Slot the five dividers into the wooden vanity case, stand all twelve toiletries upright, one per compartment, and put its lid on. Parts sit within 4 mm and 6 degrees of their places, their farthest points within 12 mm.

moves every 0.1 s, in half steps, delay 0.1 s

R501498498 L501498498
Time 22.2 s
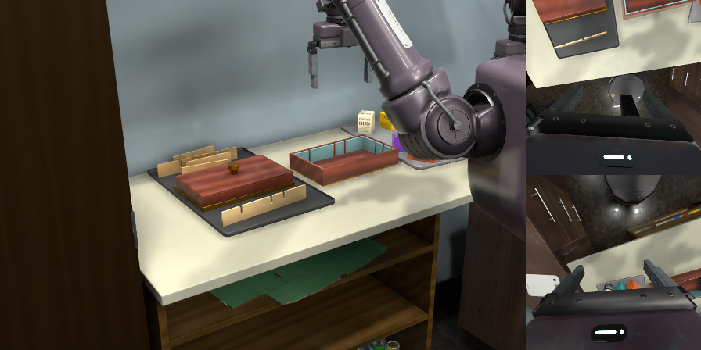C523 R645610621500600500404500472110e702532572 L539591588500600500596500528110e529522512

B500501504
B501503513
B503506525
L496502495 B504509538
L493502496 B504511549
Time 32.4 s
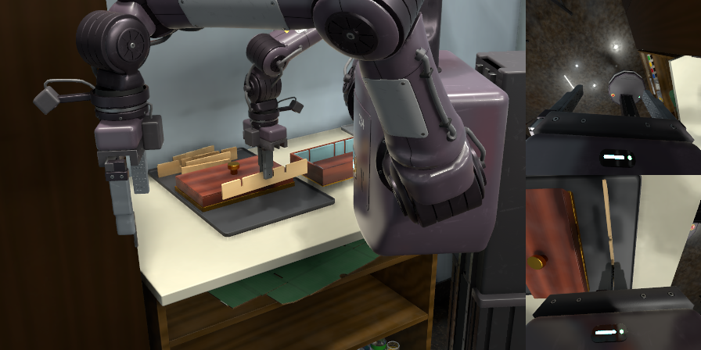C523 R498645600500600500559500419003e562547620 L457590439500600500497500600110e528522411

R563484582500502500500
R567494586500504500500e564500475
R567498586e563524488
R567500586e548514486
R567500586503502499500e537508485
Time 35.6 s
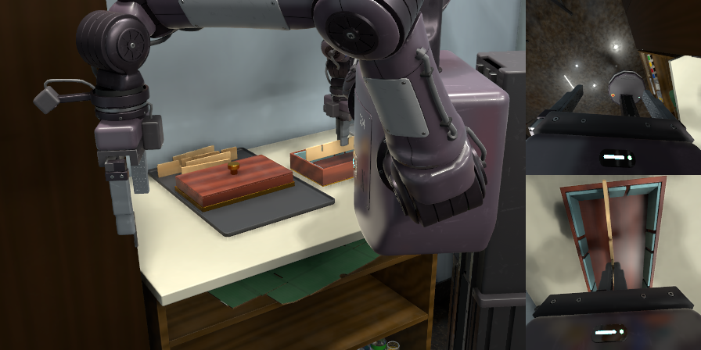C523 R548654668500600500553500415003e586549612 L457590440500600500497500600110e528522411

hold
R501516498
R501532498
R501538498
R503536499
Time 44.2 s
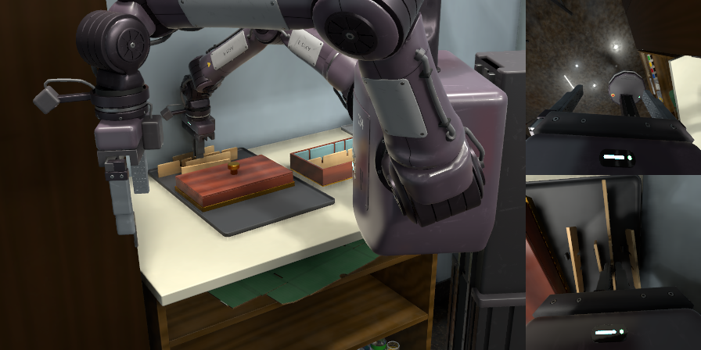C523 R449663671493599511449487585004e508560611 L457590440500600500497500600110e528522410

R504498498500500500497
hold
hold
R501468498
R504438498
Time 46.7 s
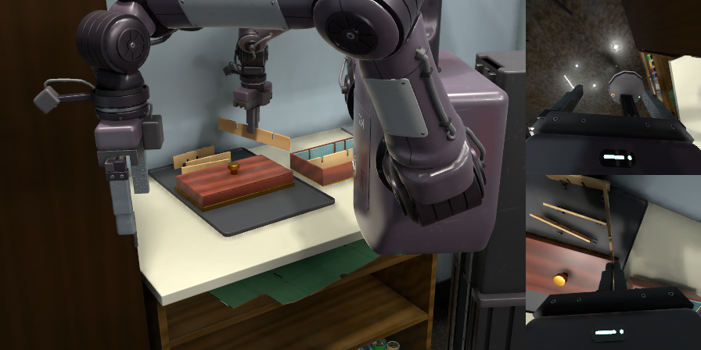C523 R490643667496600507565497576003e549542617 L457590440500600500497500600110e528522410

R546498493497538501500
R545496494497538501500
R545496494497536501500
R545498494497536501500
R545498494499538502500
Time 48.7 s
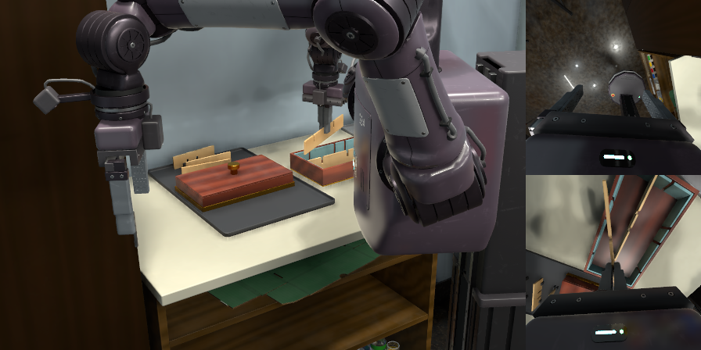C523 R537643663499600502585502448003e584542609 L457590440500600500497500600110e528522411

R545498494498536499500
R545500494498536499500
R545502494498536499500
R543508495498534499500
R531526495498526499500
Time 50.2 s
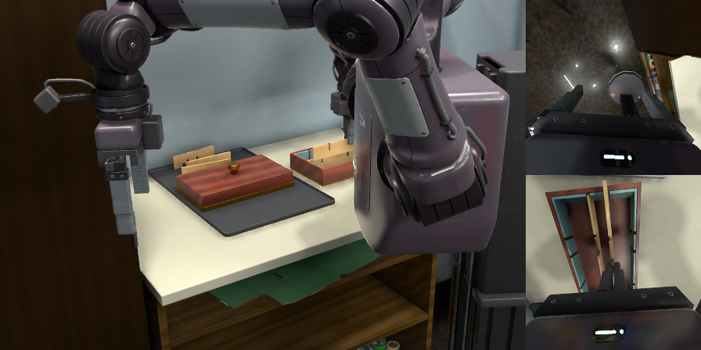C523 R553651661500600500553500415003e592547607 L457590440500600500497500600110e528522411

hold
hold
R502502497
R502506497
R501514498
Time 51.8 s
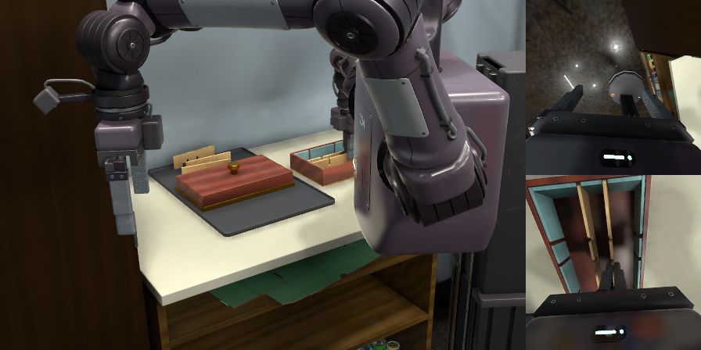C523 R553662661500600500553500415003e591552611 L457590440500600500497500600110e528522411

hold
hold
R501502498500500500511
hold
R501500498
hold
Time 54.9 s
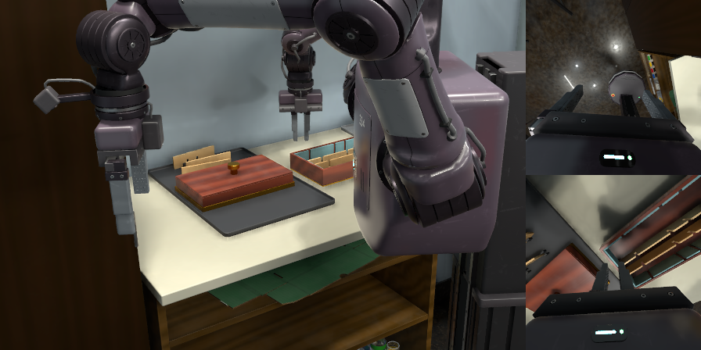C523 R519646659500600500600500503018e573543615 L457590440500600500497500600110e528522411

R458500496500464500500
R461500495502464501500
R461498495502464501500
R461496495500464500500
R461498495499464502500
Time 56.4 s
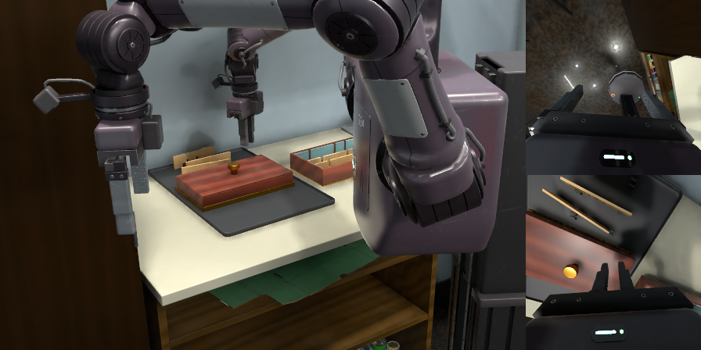C523 R483647657500600499546500589018e544545619 L457590440500600500497500600110e528522411

R461498495500464500500
R459498494500464500500
R460498497502464501500
R461498495499464502500
R461498495499464502500
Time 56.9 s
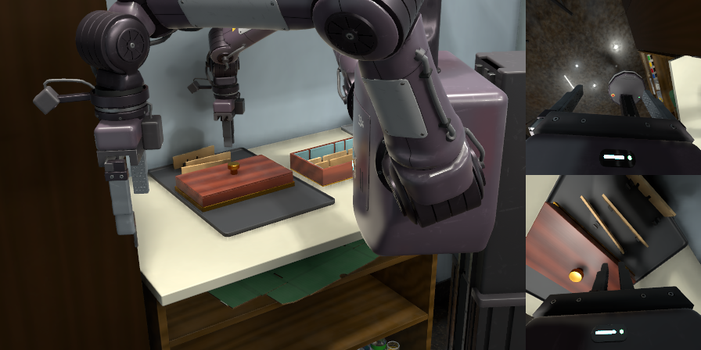C523 R471647656501600500511500599018e532545616 L457590440500600500497500600110e528522411

R461498495502464501500
R461498495502462501500
R461500495500462500500
R460510497500464500500
R463520496499468502500
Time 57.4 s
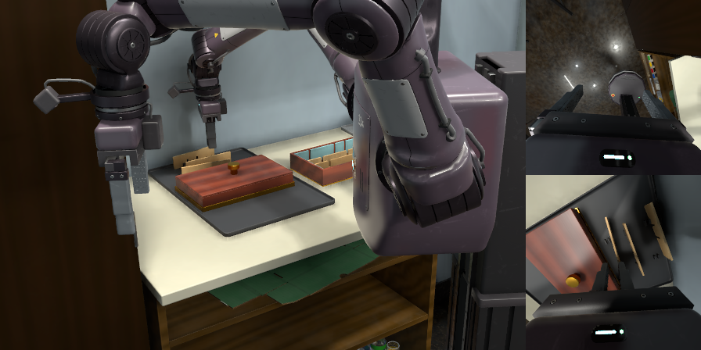C523 R459648656501600500475500597018e520546611 L457590439500600500497500600110e528522410

R476536497499478502500
R489544498502488501500
R499528497
R502506497
R504496498499500502500
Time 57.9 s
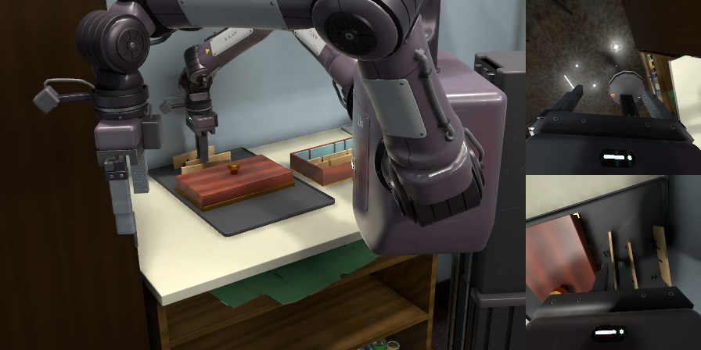C523 R454657655500600500461500592018e513552611 L457590440500600500497500600110e528522410

hold
hold
R503510499
R504522498500498500500
R504524498
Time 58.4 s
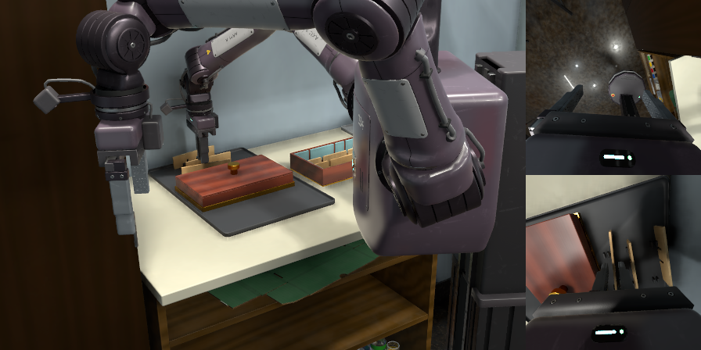C523 R454659655500600499460501592018e513554611 L457590440500600500497500600110e528522410

R503520499
R501514498
R502506497
R502500497
hold
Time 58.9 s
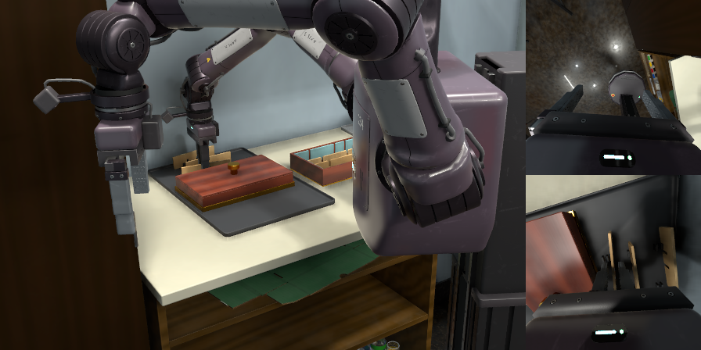C523 R454663655500600499460501592018e512556612 L457590440500600500497500600110e528522410

R504498498502500501492
hold
R503498499500500500500
hold
hold
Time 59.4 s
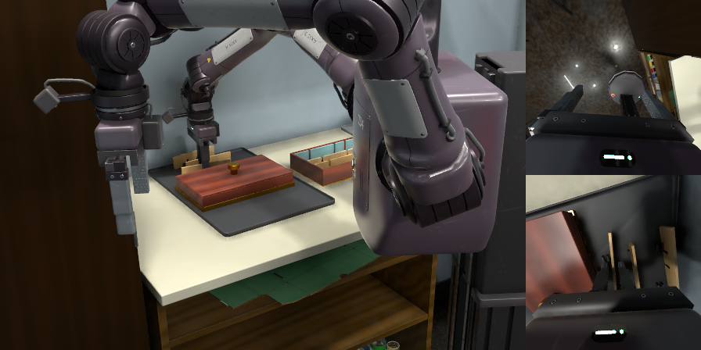C523 R455663655500600500460500592014e512556612 L457590440500600500497500600110e528522410

R502498497500500500496
hold
R502498497500500500497
hold
hold
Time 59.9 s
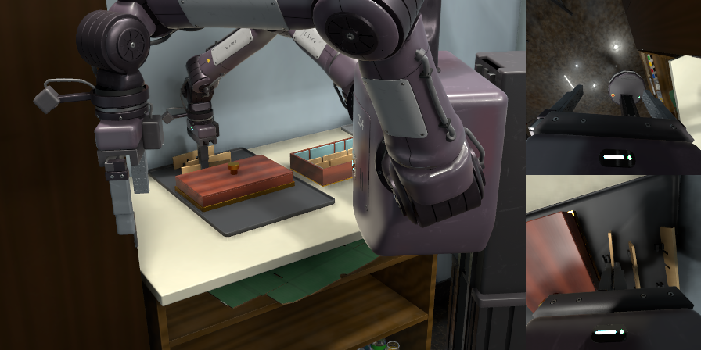C523 R454663655500600500460500592003e512556612 L457590440500600500497500600110e528522410

R503498499
hold
hold
hold
R504470498
R504440498
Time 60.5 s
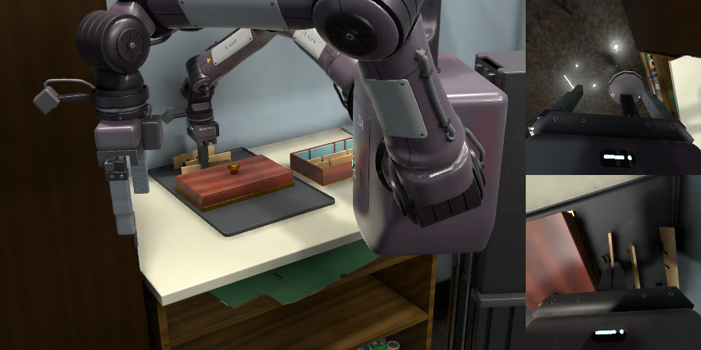C523 R455663655500600499460501592003e512556612 L457590440500600500497500600110e528522410

R505418499500504500500
R511412497500510500500
R519432500500520500500
R528462503501530498500
R533484503501536498500
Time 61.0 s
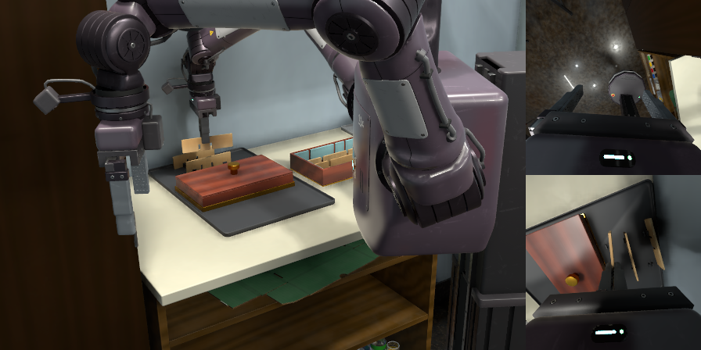C523 R457644656500600500471500596003e517545609 L457590439500600500497500600110e528522410

R533492503500538500500
R533496503500538500500
R531496502500536500500
R532496501500536500500e525508517
R534498502500538500500
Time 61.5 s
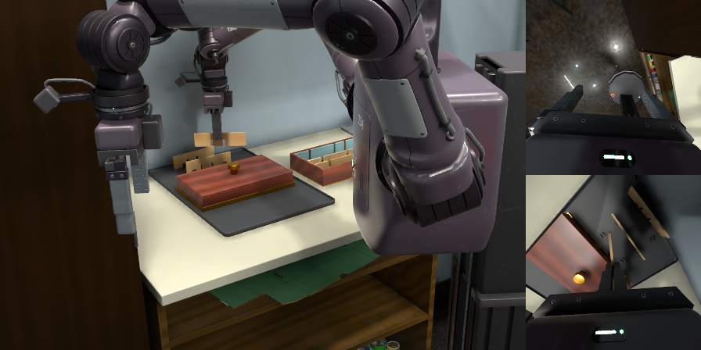C523 R466643657500600500507500600003e525544612 L457590440500600500497500600110e528522411

R534498502500538500500
R533498503501536498500
R533498503501536498500
R531498502500536500500
R534498502500538500500
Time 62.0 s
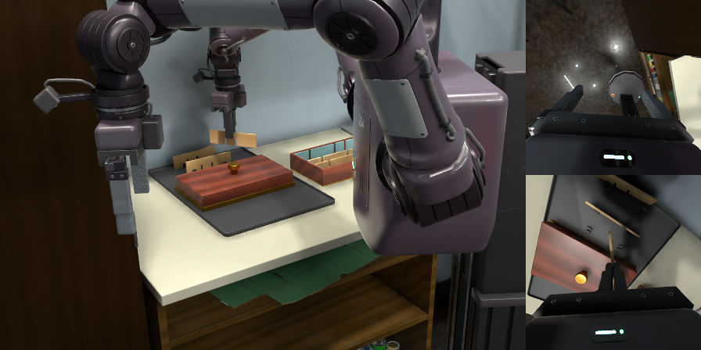C523 R474643658500600500542500591003e534545617 L457590440500600500497500600110e528522411

R534496502500538500500
R534496502500536500500
R533498503500536500500
R531498502500536500500
R533498503500538500500
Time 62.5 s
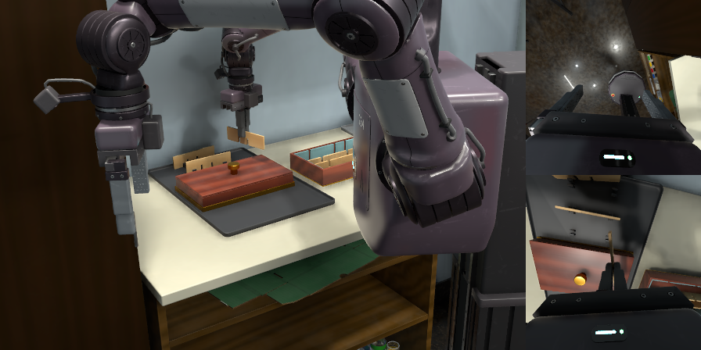C523 R483643660500600500571500570003e543547620 L457590440500600500497500600110e528522411

R534498502500538500500
R534498502501536498500
R533498503501536498500
R533498503500538500500
R532498501500536500500
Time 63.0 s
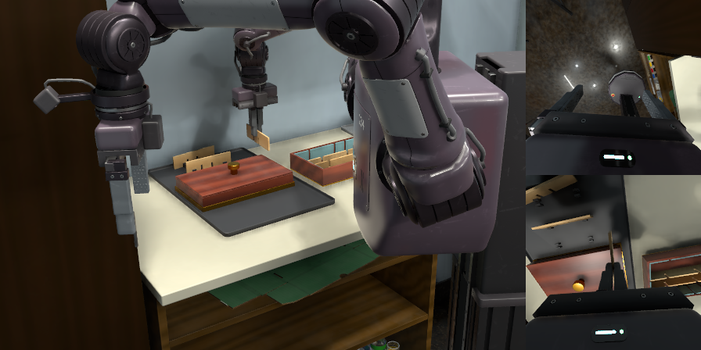C523 R491643661500600500592500540003e551548621 L457590440500600500497500600110e528522411

R532498501500536500500
R533496503500538500500
R533496503500538500500
R533498503500536500500
R534498502500536500500
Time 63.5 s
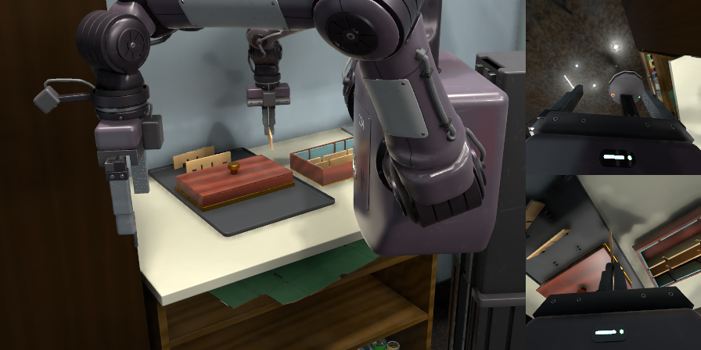C523 R500643662500600500600500505003e558549621 L457590440500600500497500600110e528522411

R532498501500536500500
R531498502500538500500
R533498503500538500500
R533498503500536500500
R533496503501536498500
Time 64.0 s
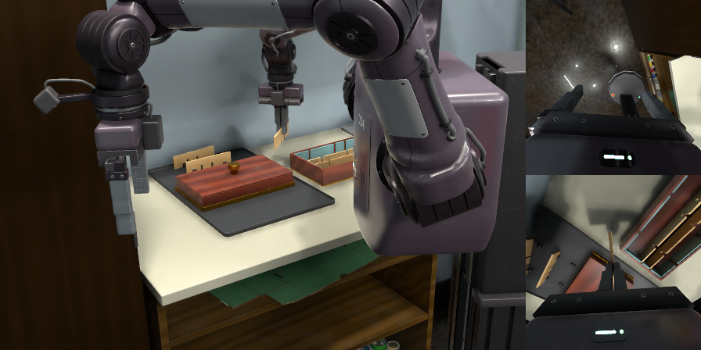C523 R508643664500600500595500469003e565550621 L457590440500600500497500600110e528522411

R534496502501536498500
R532498501500536500500
R531498502500538500500
R533498503500538500500
R533498503500536500500
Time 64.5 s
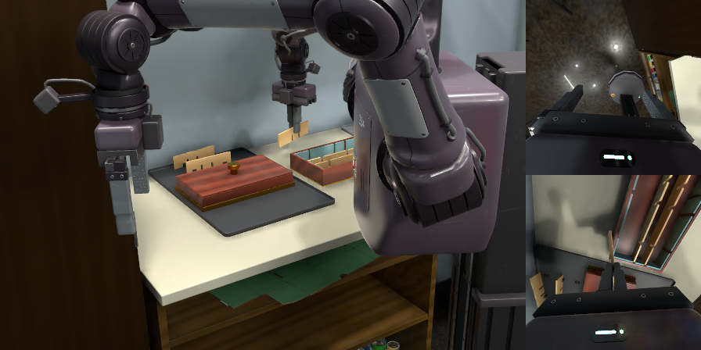C523 R517642665500600500578500438003e571550619 L457590440500600500497500600110e528522411

R533498503500536500500
R533498503500538500500
R531498502500538500500
R531498502500536500500
R533498503500536500500
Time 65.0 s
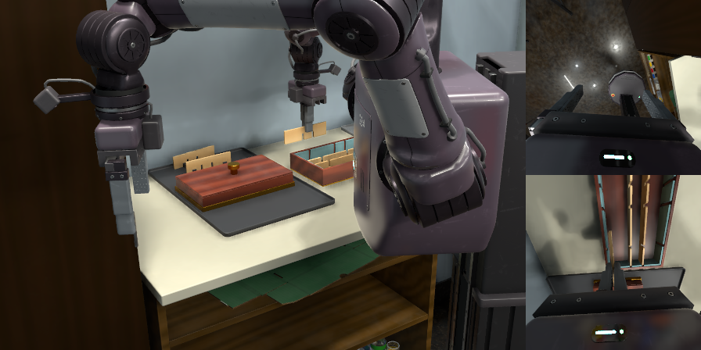C523 R525643666500600499551499414003e577551618 L457590440500600500497500600110e528522411

R531498502500534500500
R519498500502522501500
hold
hold
hold
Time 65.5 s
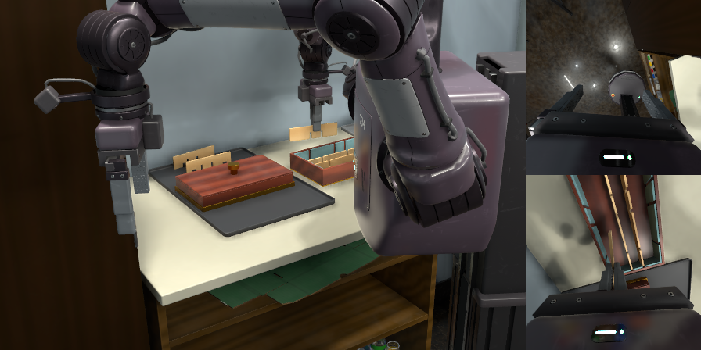C523 R530642667500600500532500405003e581551616 L457590440500600500497500600110e528522411

hold
R516498500500516500500
R531498502500532500500
R536498503500536500500
R533498503500536500500
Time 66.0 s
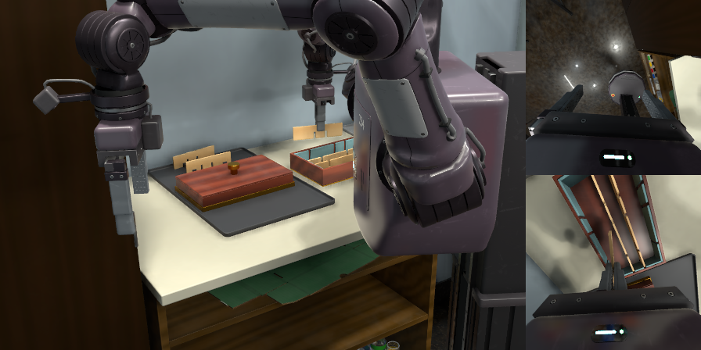C523 R535643667500600500514500401003e584552615 L457590440500600500497500600110e528522411

R531498502500538500500
R531498502500538500500e509496493
R531498502500536500500e503486490
R533496503500536500500
R534498502500538500500
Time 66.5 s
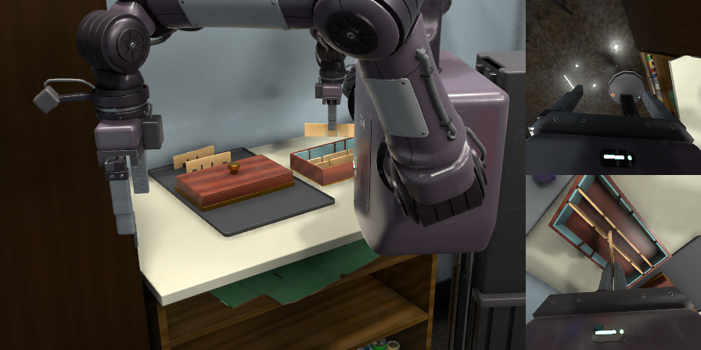C523 R542643669500600500482500402003e587551613 L457590440500600500497500600110e528522411

R533498503500538500500
R533498503500538500500
R531498502500536500500
R531498502500536500500
R533498503500538500500
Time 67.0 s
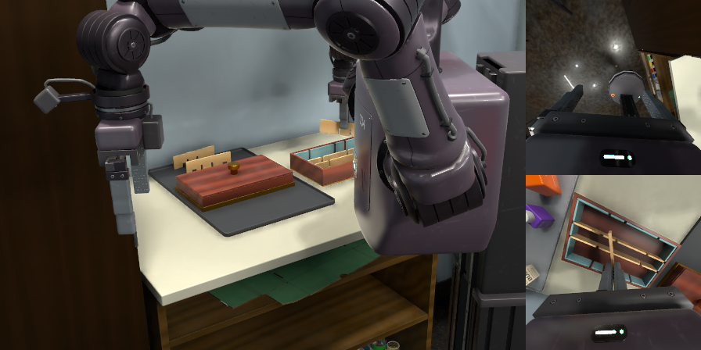C523 R551643670500600500448500415003e591552611 L457590440500600500497500600110e528522411

R533498503500538500500
R533500503500536500500e502488492
R531504502501536498500e500488493
R530510501501534498500
R522526502500524500500
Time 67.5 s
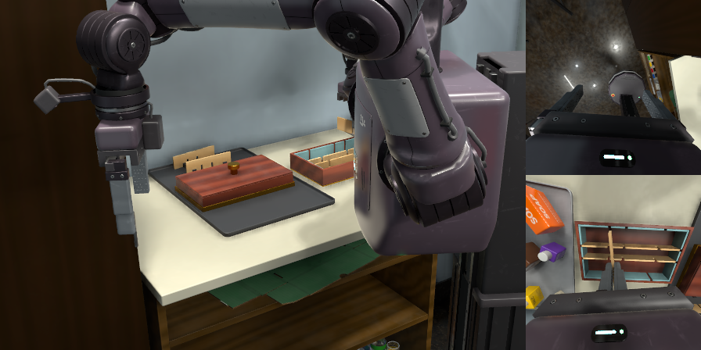C523 R559644671501600500421500438003e594551609 L457591440500600500497500600110e528522411

R514538499499514502500
R507530500500508500500
R503516499
hold
hold
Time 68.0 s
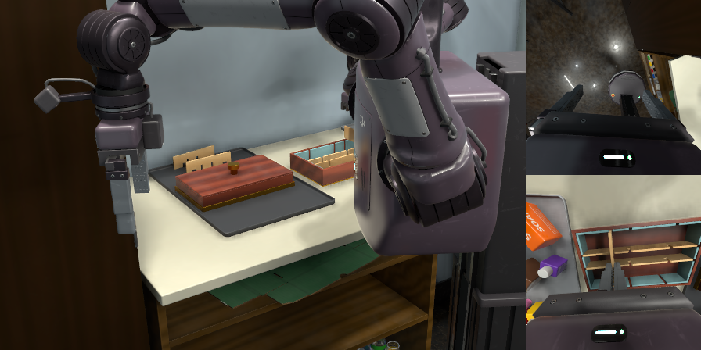C523 R562651672500600499415500447003e595555610 L457590440500600500497500600110e528522411

hold
hold
R503502499
R501506498
R501514498
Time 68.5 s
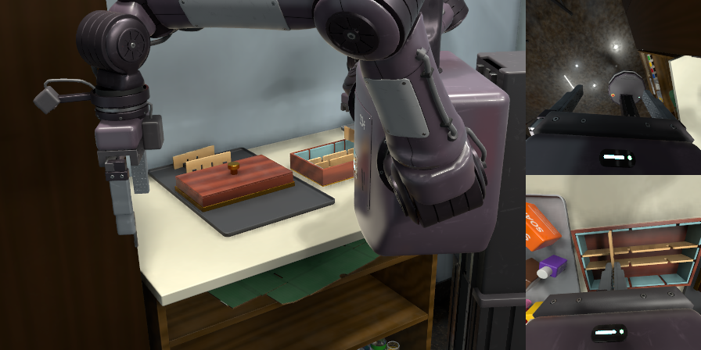C523 R562651672500600500415500447003e595555610 L457590440500600500497500600110e528522411

R501522498
R503514499
R503502499502500501500
hold
hold
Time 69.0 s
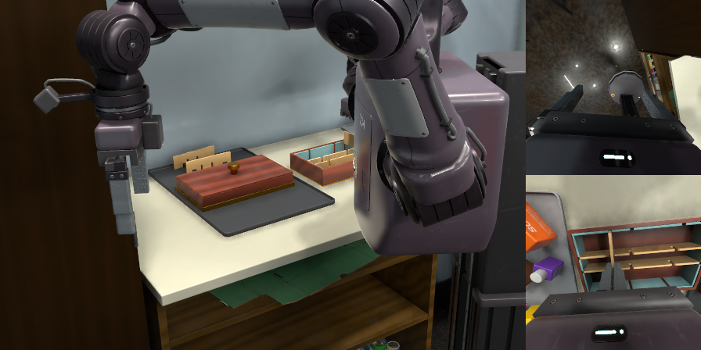C523 R562655672500600500415500447003e595557611 L457590440500600500497500600110e528522411

R501514498
R501532498
R501538498
R503532499
R503518499
